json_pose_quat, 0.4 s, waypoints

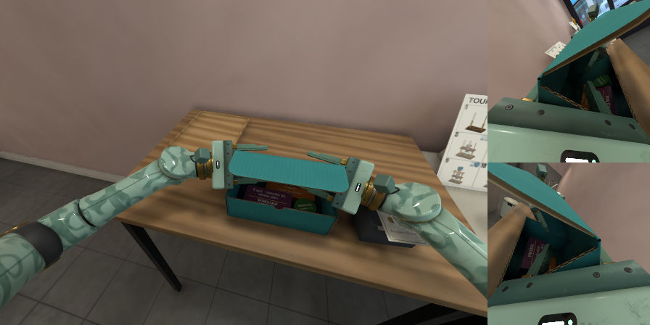R 555 -44 138, 28 96 -1, 66 -18 73, 65. L 550 60 139, 29 -96 -2, -65 -19 -74, 64. Base. Head 14 42. Camera 202 20 457, 72 18 -67, 24 -97 0
{"right": {"position": [0.555, -0.044, 0.138], "rotation": [0.163, -0.350, -0.620, -0.684], "gripper": 0.065}, "left": {"position": [0.550, 0.060, 0.139], "rotation": [0.154, 0.355, -0.618, 0.684], "gripper": 0.064}, "base": [0.000, 0.000, 0.000], "head": [0.245, 0.735]}

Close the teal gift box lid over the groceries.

{"right": {"position": [0.554, -0.043, 0.135], "rotation": [0.167, -0.353, -0.617, -0.684], "gripper": 0.062}, "left": {"position": [0.550, 0.058, 0.139], "gripper": 0.092}, "head": [0.246, 0.736]}
